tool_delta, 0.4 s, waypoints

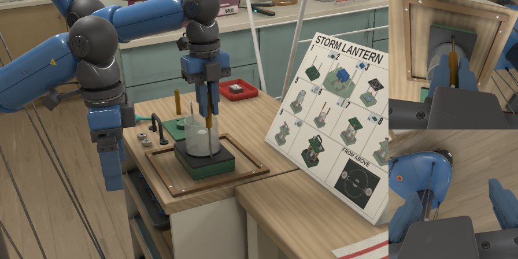R -165 379 720, 1 100 0, 10 0 -99, 94. L 2 378 963, 0 100 0, -94 0 -34, 14. Base. Camera 539, -3 40 92, 100 8 0

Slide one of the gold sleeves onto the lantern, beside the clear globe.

R500500500 L500500549500500500486 B500500500
